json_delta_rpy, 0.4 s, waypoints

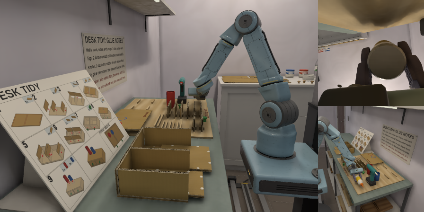R 373 -317 911, 1 -84 -55, 100 1 0, 37. Base. Camera 381 976 1205, 18 -95 -26, -98 -18 -3

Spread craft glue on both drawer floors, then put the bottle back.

{"arm": {"position": {"x": 1.1, "y": -8.6, "z": -24.4}, "rotation": {"roll": -0.8, "pitch": 0.1, "yaw": 1.0}, "grip": 0.46}}
